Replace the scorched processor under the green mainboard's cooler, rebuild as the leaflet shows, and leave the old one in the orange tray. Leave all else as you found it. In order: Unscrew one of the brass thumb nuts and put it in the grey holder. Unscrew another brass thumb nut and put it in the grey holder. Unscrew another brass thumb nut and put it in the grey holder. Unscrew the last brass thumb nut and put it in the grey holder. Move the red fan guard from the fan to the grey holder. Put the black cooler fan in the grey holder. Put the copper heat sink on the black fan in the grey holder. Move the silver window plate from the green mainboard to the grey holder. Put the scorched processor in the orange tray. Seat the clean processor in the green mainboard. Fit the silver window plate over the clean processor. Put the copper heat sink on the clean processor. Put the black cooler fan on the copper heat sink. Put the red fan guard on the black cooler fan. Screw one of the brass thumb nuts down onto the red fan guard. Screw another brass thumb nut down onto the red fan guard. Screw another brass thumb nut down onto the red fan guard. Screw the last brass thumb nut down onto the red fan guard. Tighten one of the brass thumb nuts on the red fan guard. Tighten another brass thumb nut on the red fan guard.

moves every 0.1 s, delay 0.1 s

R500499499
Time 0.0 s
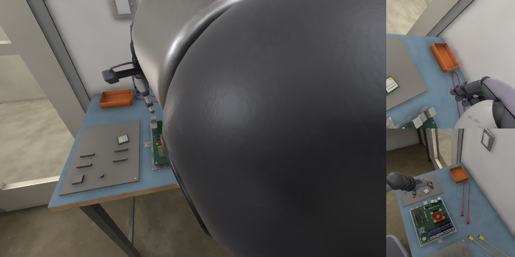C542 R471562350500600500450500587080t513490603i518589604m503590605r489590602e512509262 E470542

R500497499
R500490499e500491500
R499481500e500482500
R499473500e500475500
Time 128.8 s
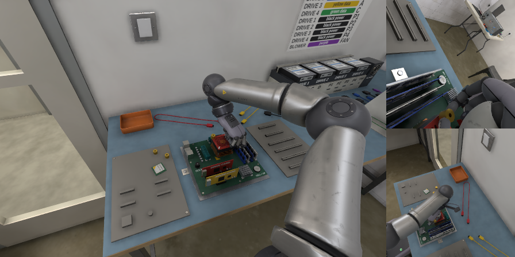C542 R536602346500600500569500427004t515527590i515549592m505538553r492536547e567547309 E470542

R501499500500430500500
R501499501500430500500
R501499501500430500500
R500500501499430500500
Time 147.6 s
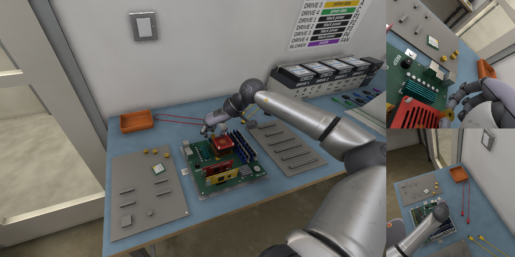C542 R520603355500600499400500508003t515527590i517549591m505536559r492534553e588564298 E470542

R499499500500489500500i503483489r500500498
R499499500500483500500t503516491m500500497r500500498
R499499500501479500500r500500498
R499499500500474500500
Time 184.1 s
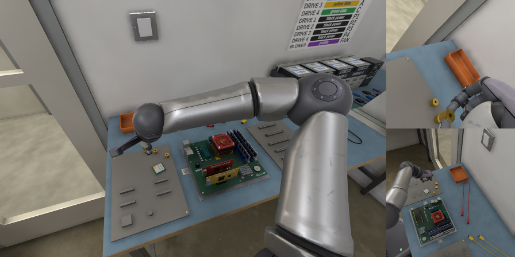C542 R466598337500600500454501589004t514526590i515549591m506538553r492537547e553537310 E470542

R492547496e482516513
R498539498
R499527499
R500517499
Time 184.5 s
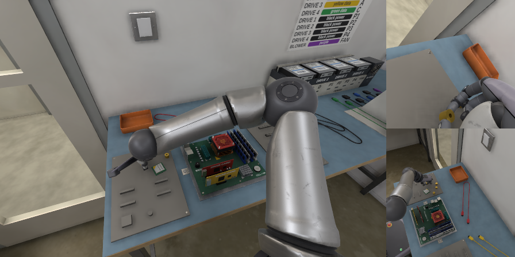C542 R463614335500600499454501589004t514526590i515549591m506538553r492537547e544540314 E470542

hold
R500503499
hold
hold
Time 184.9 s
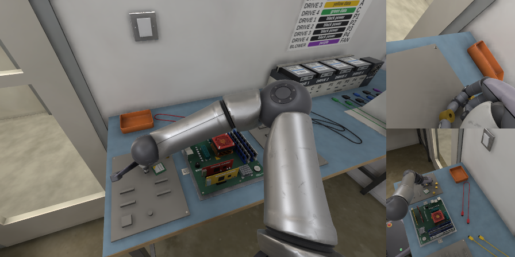C542 R463617336500600500454500589004t514526590i515549591m506538553r492537547e543542315 E470542

Rt500502499i500497499
Rt500501500i500500501
Rt500498500i500502500
Rt500497500i500503499
Rt500496500i500504499
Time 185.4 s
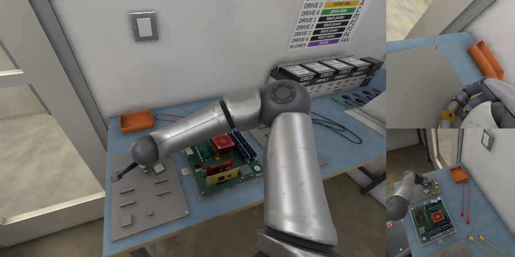C542 R463617336500600500454500589006t514525590i515550592m506538553r492537547e543542315 E470542

R499498499500499500500t500495500i499506500m500499502r500499502
R499489499500500500500t500498500m500500505r500499504
R500478499i499504500m500499506r500499504
R500463499m500500505r500499504
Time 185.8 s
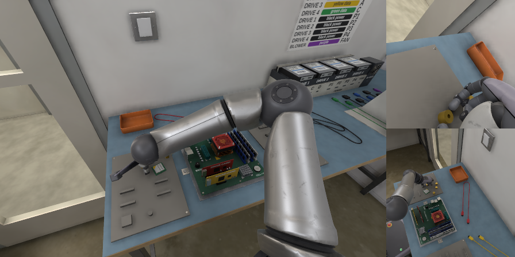C542 R463615335500600500454500589013t514520590i514556591m506537556r492536550e543542315 E470542

R502452500i500501500m500500504r500499504
R512448502500501500500m499500503r500499504
R525453505500502500500
R540467508500503500500m500500501
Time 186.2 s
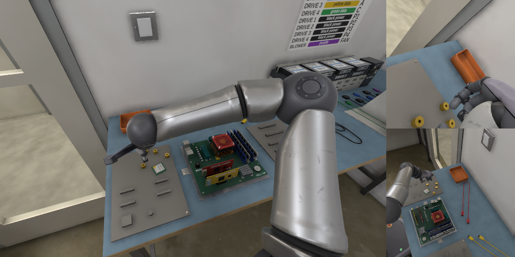C542 R465599336500600500454500589013t514521590i514557591m505537561r492534555e548537311 E470542

R551483511500504500500e551516489
R558494513500504499500
R560498514500504499500
R560499514500504499500
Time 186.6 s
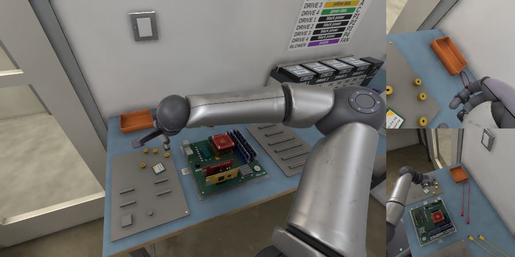C542 R483593341499600500459500591013t514521590i514557591m505537562r492534555e565540306 E470542

R559500513500504499500
R559500513500504499500e544551481
R559500513500505499500e538558481
R557500513500505499500
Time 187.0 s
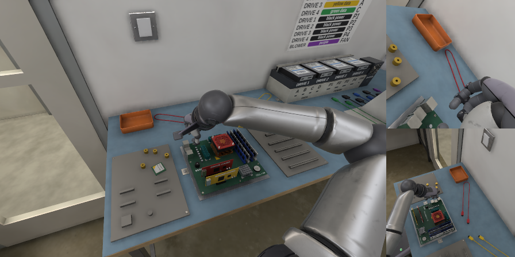C542 R505593345499600500463500593013t514521590i514557591m505537562r492534555e583555300 E470542

R554500513500504499500
R543499510500503499500
R531499507
R517499504500502499500
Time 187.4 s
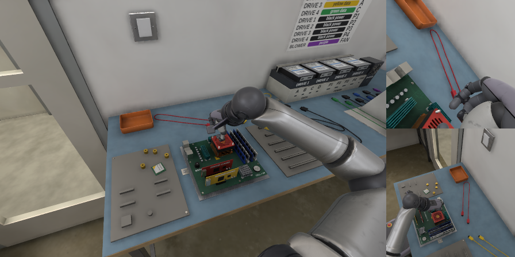C542 R523593350499600500467500594013t514521590i514557591m505537562r492534555e592573293 E470542

hold
hold
hold
hold
Rt501499504i499503505m500500504r500499501
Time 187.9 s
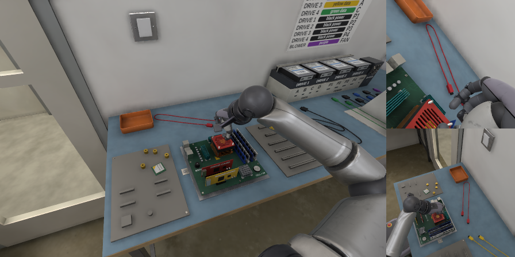C542 R526593350500600500468501595013t514521590i514557591m505537562r492534555e593577292 E470542

Rt501490511i500513512m499501518r500498511
Rt501478514i501524513m498519536r499507532
Rt499474509i503526506m498546537r498538544
Rt499479502i504516500m499545523r498552534
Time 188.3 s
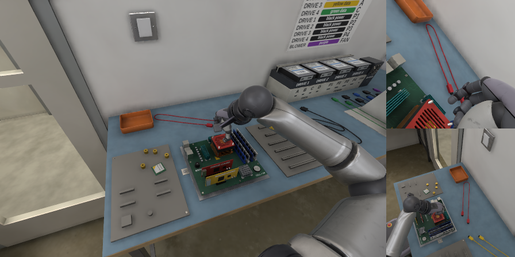C542 R526593350500600499468501595043t515506604i514578605m504545591r491535579e593577292 E470542

Rt498489499i503507499m500533507r499543514
Rt499495499m500516500r500524500
Rr500511498
hold
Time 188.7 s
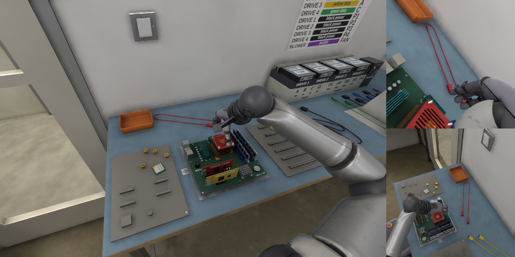C542 R526593350500600499468501595080t513490603i518589604m503588606r490586603e593577292 E470542

Rt500502501i500496501m500498500r500499499
R499501500t500510501i500486501m500489500r500489500
R499502500t500512501i500486501m500489500r500488500
R499504499t500511501i500489500m500489500r500488500
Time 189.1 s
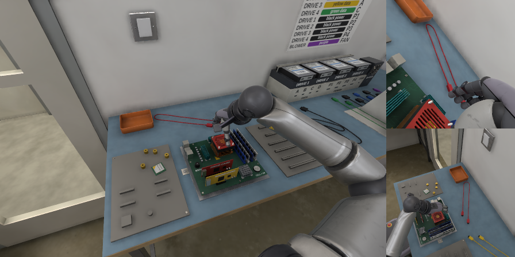C542 R526593350500600499468501595074t513494604i518579606m503582606r490582602e593577292 E470542

R499504499i500496500m500495500r500495500
R499504499t500503499i500498500m500495500r500496500
R499504500501500500500t499503498m500496500
R499504500t500497500i500497500m500498500
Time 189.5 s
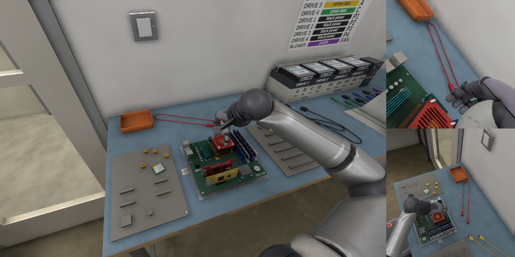C542 R526595350500600500468501595056t513504605i518572606m503574606r490573602e593577291 E470542

R499504500t500499500i500499500m500499500
R499503499t500501500
R499503499t500508500i500498500m500498500
R499504499t500511499i500496499m500497499
